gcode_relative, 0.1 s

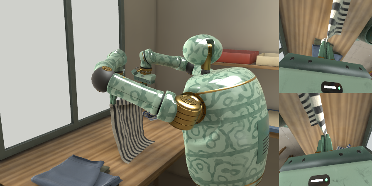R 556 -187 273, 16 0 -99, 99 1 16, 2. L 555 77 293, 14 0 -99, -99 -2 -14, 2. Base. Camera -304 1156 685, 53 -81 -25, -84 -55 -1

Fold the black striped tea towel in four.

T1 G91 G1 X0.1 Y0.3 Z0.5 A0.0 B0.0 C0.0 S0.0
T2 G91 G1 X0.0 Y0.0 Z0.0 A0.0 B0.0 C0.0 S0.0
